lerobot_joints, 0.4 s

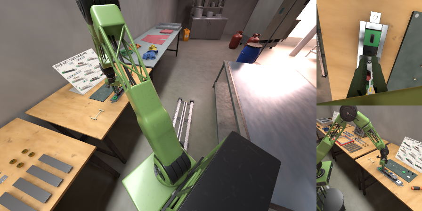R joints 6 38 109 0 32 -149, 804 -81 45, 0 0 -100, 61 79 0, 13. Torso joints 556. Base. Camera -2 141 676, 50 -46 -74, -68 -74 0
{"j1.pos": 6.2, "j2.pos": 38.1, "j3.pos": 109.5, "j4.pos": 0.0, "j5.pos": 32.3, "j6.pos": -148.8, "grip.pos": 13, "t1.pos": 555.7, "forward.pos": 0.0, "left.pos": 0.0, "turn_left.pos": 0.0}

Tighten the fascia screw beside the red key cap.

{"j1.pos": 6.2, "j2.pos": 38.1, "j3.pos": 109.5, "j4.pos": 0.0, "j5.pos": 32.3, "j6.pos": -148.9, "grip.pos": 0, "t1.pos": 555.7, "forward.pos": 0.0, "left.pos": 0.0, "turn_left.pos": 0.0}
